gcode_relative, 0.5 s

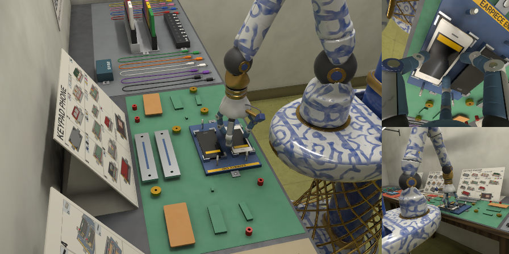R 338 -14 38, -1 0 -100, 100 -1 -1, 58, tips 0 -39 147, 30 20 147, -30 19 147. Base. Camera 662 822 768, -18 -77 -62, -97 23 -1

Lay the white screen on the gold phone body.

G91 G1 X0.1 Y0.1 Z-2.7 A0.0 B0.0 C0.0 S64.7
M100 (thumb) 0.0 -9.3 1.0
M100 (index) 9.5 6.0 0.8
M100 (middle) -8.9 5.3 0.8
